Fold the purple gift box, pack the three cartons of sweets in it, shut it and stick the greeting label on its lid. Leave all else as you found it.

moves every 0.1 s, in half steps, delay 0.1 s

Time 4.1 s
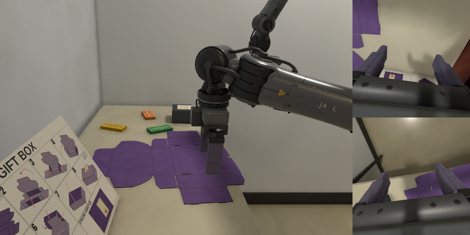C519 R589573546500600500503500400094e620436534 L520574388500600500503500400094e598538346

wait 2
Le494500490
hold
Le489498487
hold
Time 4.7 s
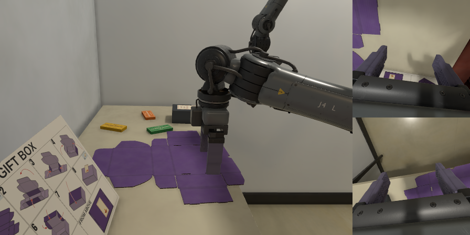C519 R589573546500600500503500400094e620436534 L520574388500600500503500400094e597538344

Le490498490
hold
hold
hold
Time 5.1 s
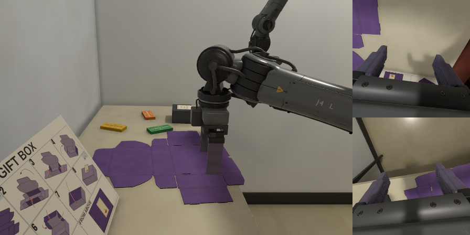C519 R589573546500600500503500400094e620436534 L520574388500600500503500400094e595537342

B500498501
B499490505
B497479511
B496467517
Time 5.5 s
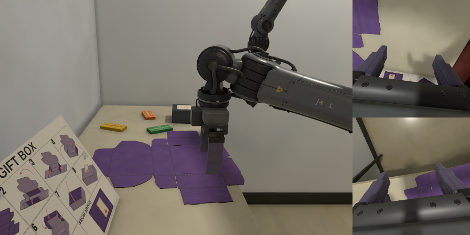C519 R588574548500600500504500400094e619436535 L520574388500600500504500400094e595537344

B495456522
B494448526
B494442529
B494438531
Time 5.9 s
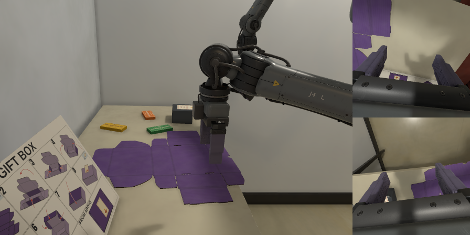C519 R578573565500600500511500401094e612436552 L522574401500600500511500401094e600537359

B494436532
B493437532
B494439531
B494445528
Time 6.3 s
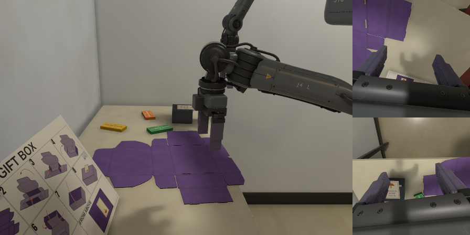C519 R563573587500600500521500402094e597436577 L523574418500600500521500402094e605537384

B495452525
B496461520
B497471515
B498482509
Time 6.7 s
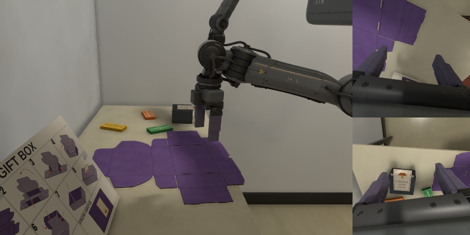C519 R550573602500600500528500404094e584436595 L522574431500600500528500404094e607537403

hold
hold
hold
hold
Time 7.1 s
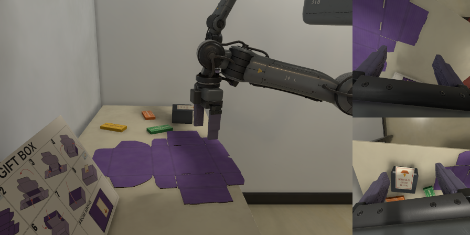C519 R548573603500600500529500404094e582436599 L522574432500600500529500404094e607537408

hold
hold
R496502495500500500491 L504502493496500503479
R478510478499502502500 L521510466482498520500
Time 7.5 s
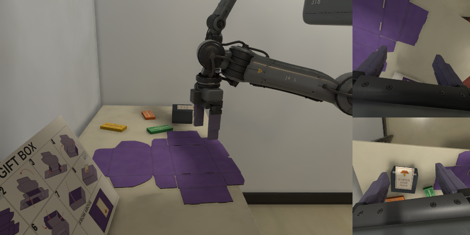C519 R548573603500600500529500404094e582436599 L522574432500600500529500404094e607537407

R457520458500506504481 L541520436467498539460
R448526446499508506500 L556524421458500546460
R447524447499506506486 L554520427461500545460
R450518458500506504500 L545516440467500539467
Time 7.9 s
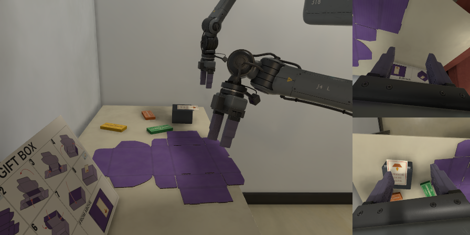C519 R539578594497600499525500403068e580442600 L531578418472593475532484407057e616539383

R460514466500504504500 L538514448473500531500e461418377
R465512469500504504491 L534512452475498528475e442412410
R466514467500504504500 L534512455475498528500e422408438
R466516467498504503500 L534510452474498529500e413410467
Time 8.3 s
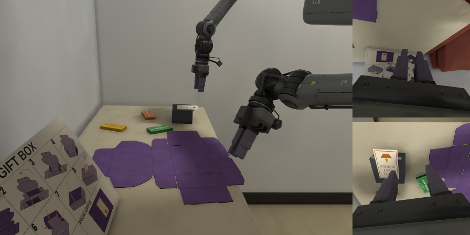C519 R530581586494600499521501402057e579451601 L540581407452576457538473411011e608521354

R463514468500504504491 L533508450474498529490e415424496
R459516463500506504500 L499504465487506532500e421430511
R452522455500506504490 L453498485505516532500e419420519
R444524448500506504500 L409492506523524524500
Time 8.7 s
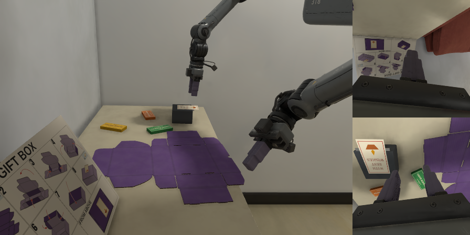C519 R522585578491600499517501402041e577461601 L544583398434556450542472413000e589503351

R442522447499506506491 L381490528539530513500
R446522449499506506500 L377490543546534503500e462418502
R448522450499506506491 L387492551548536497500e495456484
R448522450499508506500 L444506563536528481500e534514464
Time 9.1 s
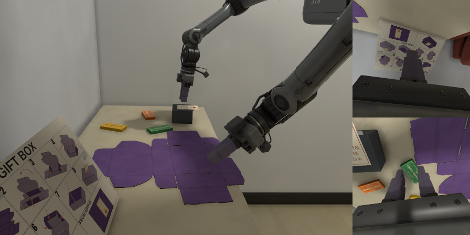C519 R509590567486599498513500401022e573476598 L519582405422560484522502402000e576483354

R448522453500508504500 L519526573517520461500e555562467
R453522457500506504491 L565540576505514450500e545578493
R454520458500504504500 L576540568499510449500e514566524
R454520458500504504495 L580538566497510448500e488554550
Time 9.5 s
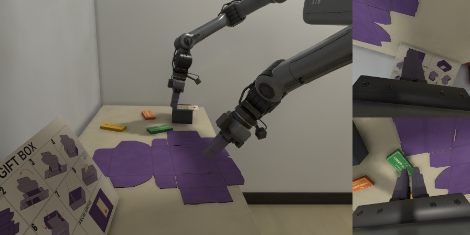C519 R498595557483598499508500400011e567489591 L524588420442581501511510401000e584492349

R451526457501506507500 L587540569495510444500e471546573
R454536458501506507495 L595546572495510440500e463542591
R469552469500504504500 L595554572494510442500e467540601
R482566483 L582570562494508449500e478542597
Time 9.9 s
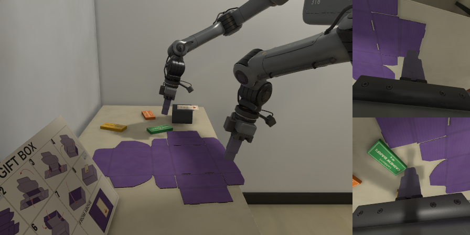C519 R488602547479598499504500400000e562499582 L543597434480598502506503400000e580503363

R494574494 L551596540497504469500e497544579
R499570497 L519606515498502487500e512542552
R501542498 L504566500
hold
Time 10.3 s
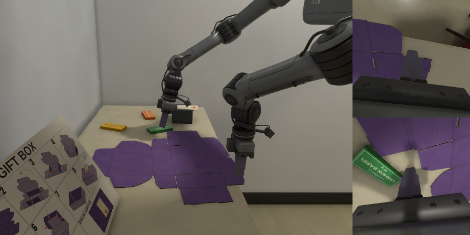C519 R487617546479598499504500400000e560508574 L553617441501600499503499400000e578512381

L496500500
L497500501
R501506498 L500506500
R502526497500502500500 L495526504
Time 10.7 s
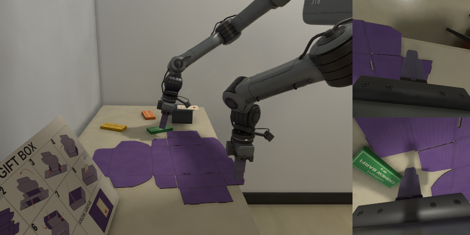C519 R487617546478598499504500400000e560509573 L553618441500600500503500400000e579513381

R504544493 L493544505
R503540495 L495540504
R502528497 L498528503
R500518500 L497520501
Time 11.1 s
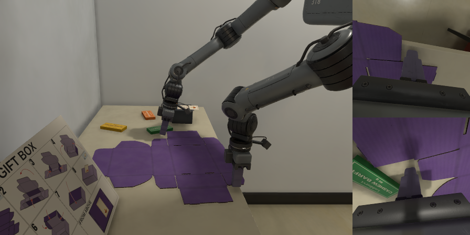C519 R487625545478598499503500400000e559512569 L552626442500600500503500400000e580516386

R500514500 L498514499
R500508500 L500508500
hold
hold
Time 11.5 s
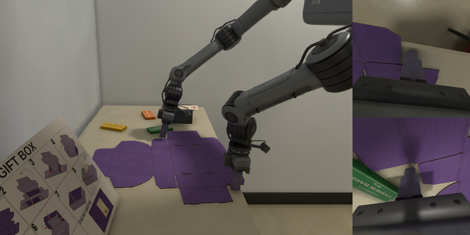C519 R487627545478598499503500400000e559514567 L551628442500600500503500400000e580517387

hold
R500502500 L500502500
R500504500 L500504500
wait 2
R505502496 L495504504
R509500491499500502500 L487502507
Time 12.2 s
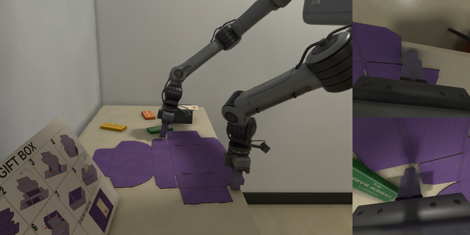C519 R487628545478598500503500400000e559514566 L551628442500600500503500400000e581517387

R511500488 L479500504502500501500
R506498485 L472500493
R505498475 L464500466e490486494
R507500463 L454500442e488480484
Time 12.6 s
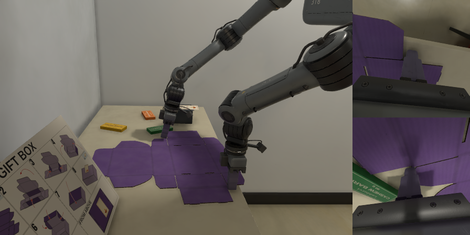C519 R489627543477597500503500400000e560514568 L548628443500600500503500400000e580517389

R515502458499500497500 L452500430
R521502459500500496500 L456500432
R512500466 L454500440
R497498469 L449500448
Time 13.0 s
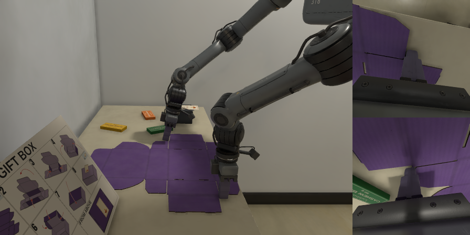C519 R492628535479598500503500400000e560516566 L538628429500600500503500400000e578513385

R486498476499500502500 L455498461
R485496487498500503500 L469496473
R489488499 L489490487
R493482508 L504484493
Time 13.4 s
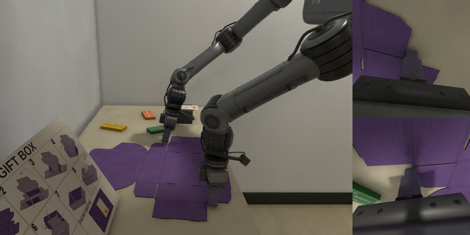C519 R490627529478598499503500400000e559517563 L529628420500600500503500400000e576511386

R496486507 L505486496
hold
L502500501
hold
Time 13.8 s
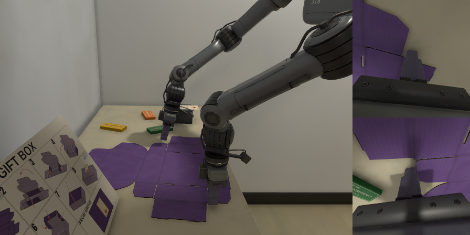C519 R489624530478597499503499400000e559516565 L529625419500600500503500400000e576510383

R500496500 L500496500
R500472500 L500472500
R499446502 L498444499e490470465
R497432501 L497432498e488464459
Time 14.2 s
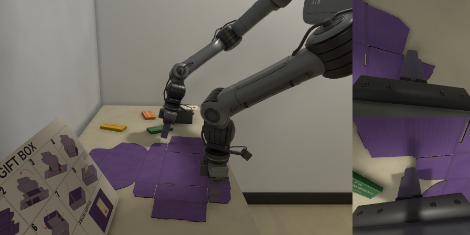C519 R489620530478597499503500400000e559515566 L530621419500600500503500400000e576509381

R498436499e495470529 L500438500e492470466
R500462500 L503462499
hold
hold
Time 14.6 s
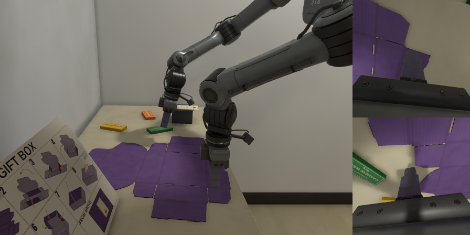C519 R489609531478597499503500400000e559509572 L529610419500600500503500400000e574503373

R500500500
B500501499
B500501491
B500503476
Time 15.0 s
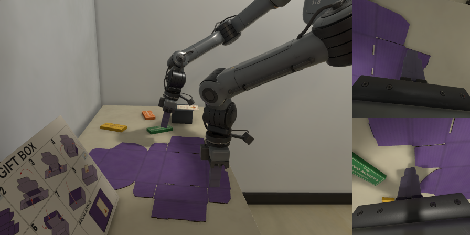C519 R489609531478597499502499400000e559509572 L529610419500600500503500400000e574503373

B500505460
B500506447
B500507438
B500508433
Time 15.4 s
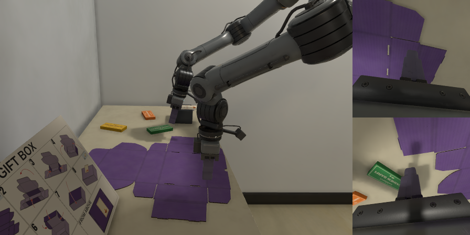C519 R500610547478598502489500401000e572509578 L525610431500600500489500401000e565503379

B500508434
B500507440
B500505450
B500504463
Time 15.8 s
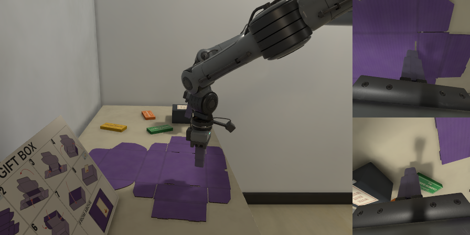C519 R519610568479598506470499405000e596509585 L521610449500600500470500404000e550503391

B500502479
hold
hold
hold
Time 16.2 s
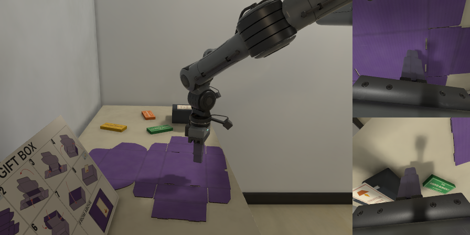C519 R525610574479597507465499406000e606509586 L521610455500600500465500406000e545503396

hold
hold
R506496464503472499500 L489490491500524500500
R512490429505446498500 L476478482500546500500
R513490416506436497500 L471474474500554500500
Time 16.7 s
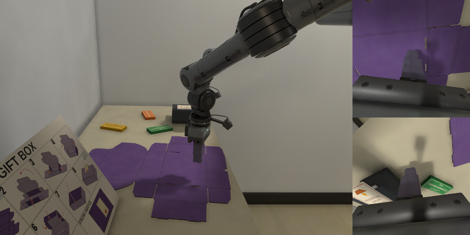C519 R526609571479597506473500404000e606509586 L520610454500600500459500409000e545502396

R514490418508436498500 L472474475500556500500
R515490419507436499500 L472474480500556500500
R518490418506436497500 L472474480500554500500e482460495
R516490417506436497500 L473476478500554500500
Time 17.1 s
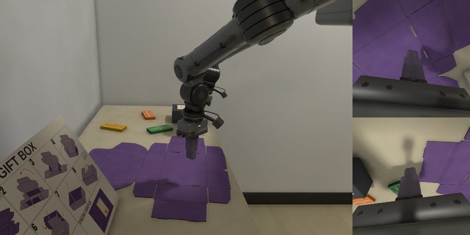C519 R529607552478598501522506403000e604509586 L514604449500600500425500434000e541495393

R514490418506436497500 L472474477500556500500
R515490419506436497500 L473476478500556500500
R518490418506436497500 L472476480500554500500
R517490420506436497500e464502478 L472474480500554500500
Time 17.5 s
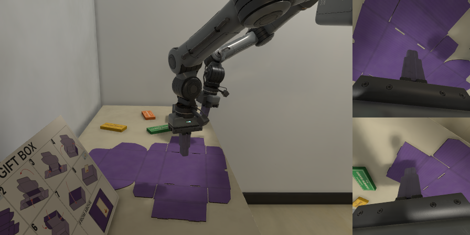C519 R532605534481598496565510425000e599510583 L507598444500600501404500471000e538487391

R514488421505436498500 L472474477500556500500
R505484434505436498500 L472474477500556500500
R494482453508436498500 L473476478500554500500
R468474484508436498500 L472476480500554500500
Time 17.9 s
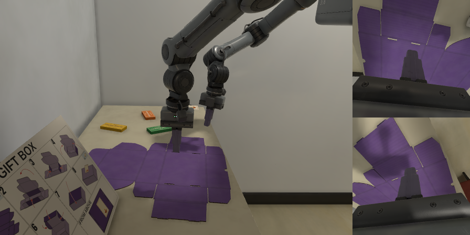C519 R535602518485599492593511466000e592511578 L501593439500600501401500512000e536480390

R448466510505436498500 L472474480499556502500e492462502
R441460524505436498500 L472474480499556502500
R441462527507436499500 L473474478500554500500
R439462523507436499500 L472474477500554500500
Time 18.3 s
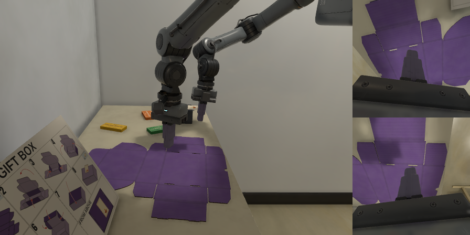C519 R526595518490599492598511515000e582505575 L495587435500600500415500552000e535472390

R439462523506436497500 L472474477500556500500e497482496
R438460525506436497500 L472476480500556500500e499492493
R438460525507436499500 L473476478500554500500e498498492
R441462524507434499500e450448474 L473474478500554500500e502498492
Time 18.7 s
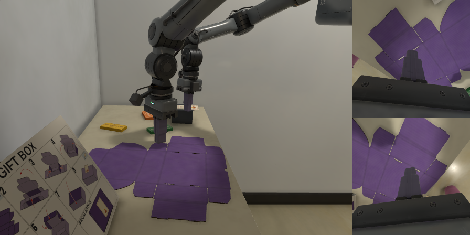C519 R512586523496600493580508560000e571497570 L489582430500600500444500583000e534468389

R440462526507434499500e450440470 L473474478500556500500
R437462527507436499500e454446463 L472476480500556500500e499486502
R440468526505438498500 L472480480500554500500e498492503
R447496521505444498500 L478508483500546500500e501518507
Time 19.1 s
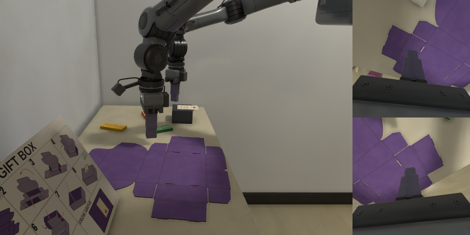C519 R499578529499600497542504591000e561486563 L483576425500600500482500598000e534466388

R459524516504454500500 L483534486499536502500e502534513
R479524509503474499500 L493532492500520500500
R493508505502492501500
hold
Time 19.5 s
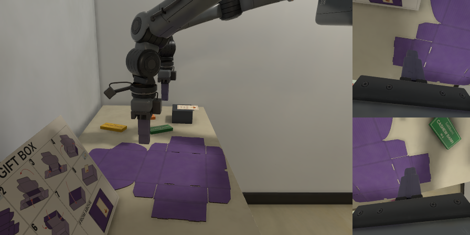C519 R490580532501600499510501599000e554483552 L479580422500600500509500600000e534471391

L500500500499500502500
hold
L500500500500500500500
hold
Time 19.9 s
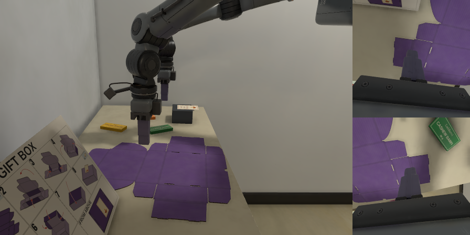C519 R490580533500600500510500600000e554483553 L479580422500600500510500600000e534470391

R500502500
R500508500e500508500 L500506500e500508500
R500518500e500518500 L500518500e500520500
R500530500e500530500 L503532499e500532500
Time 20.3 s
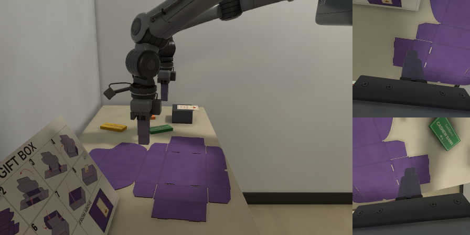C519 R489580533500600500510500600000e554484553 L479580422500600500510500600000e534471391

R501542498e499538497 L502542501e499540502
R501552498e498546495 L500552500e500548504
R500546500e499544497 L500546500e501546503
R500540500e500540500 L500540500e500540500
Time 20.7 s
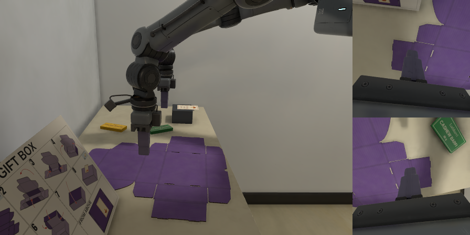C519 R490589533500600500510500600000e554492552 L479590422500600500509500600000e535480391

R500538500e500538500 L498538499e500538500
R500536500e500536500 L500536500e500536500
R500534500e500536500 L500534500e500534500
R500534500e499536502 L500534500e500534500
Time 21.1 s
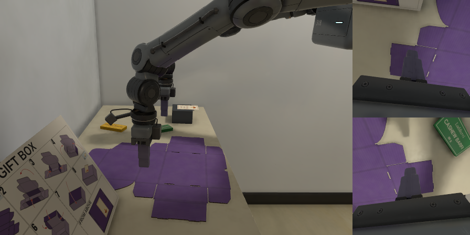C519 R490598533500600500510500600000e554501552 L479598422500600500510500600000e535489391

R500534500e499534502 L500534500e498534499
R500538500e500538500 L500538500e500538500
R500536500e500538500 L500536500e500538500
R500534500e500534500 L502534501e500536500
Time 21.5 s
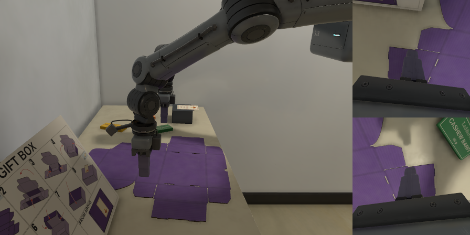C519 R490606533500600500510500600000e554509552 L479606422500600500510500600000e535496391

R500532500e499532502 L500532500e500532500
R500534500e500534500 L500534500e500534500
R500534500e500534500 L500532500e500534500
R500530500e499532502 L500530500e498530499
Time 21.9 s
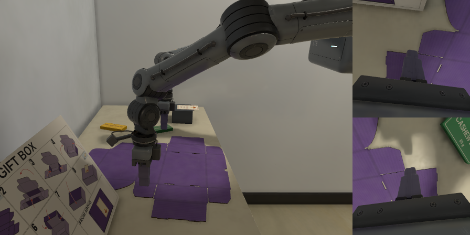C519 R490614533500600500510500600000e554516552 L479614422500600500510500600000e535504391

R500520500e499528506 L500520500e498524495
R500508500e499512506 L500508500
Re499502502
hold
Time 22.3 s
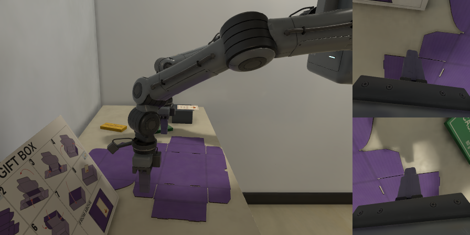C519 R490618533500600500510500600000e554522553 L479618422500600500510500600000e534509390

hold
hold
R497532496 L501534507
R497560494 L499560513
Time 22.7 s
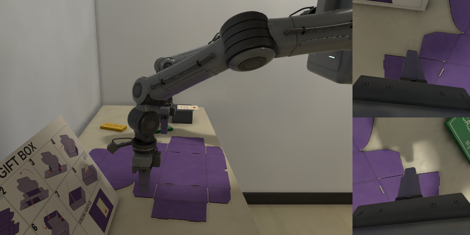C519 R490618533500600500510500600000e554522553 L479618422500600500510500600000e534509390

R501554494501498498500 L505556512
R501532498 L501530503
R497512498 L496512500
R497504501 L496504500
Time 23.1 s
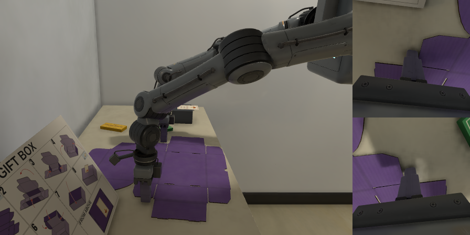C519 R489628532501600500509500600000e553527545 L480628424500600500509500600000e536517396

hold
hold
R498502492 L498504508
R498500487 L498502512
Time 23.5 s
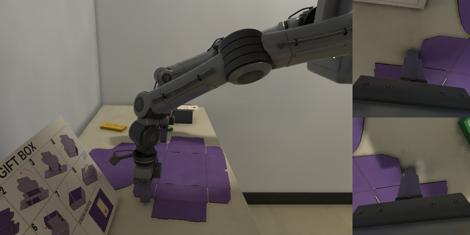C519 R489628532501600500509500600000e553527545 L480628424500600500509500600000e536517396

R497492485504500500500 L498494515496500500500
R499482493512500500500 L499482511488500500500
R498468495517500498500 L500468509483500502500
R498460487522500498500 L499460513477500503500e499486538
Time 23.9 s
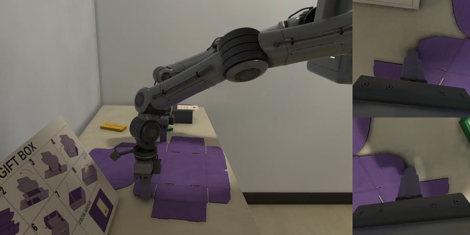C519 R489626530501600506509494599000e552526543 L479626426500600494509506599000e535517400

R496456479524500498500 L501458519476502502500e502494554
R499458474527500497500 L503458527474502501500
R496460466526500499500 L505460532473500503500
R497468469522498498500 L505468532477500503500
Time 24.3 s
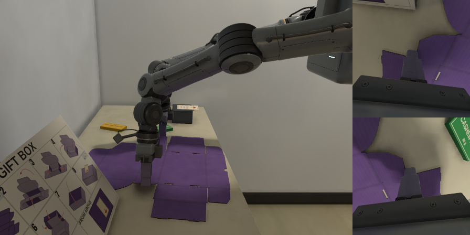C519 R489617526503596526509473596000e549522534 L479617429498596473509527596000e536514412

R500480491504498500500 L502480508496500500500
R503494520485500503500 L500496479517500498500
R504514534469500503500e512490605 L496514466533500498500
R502530529457500503500 L496530470543500497500
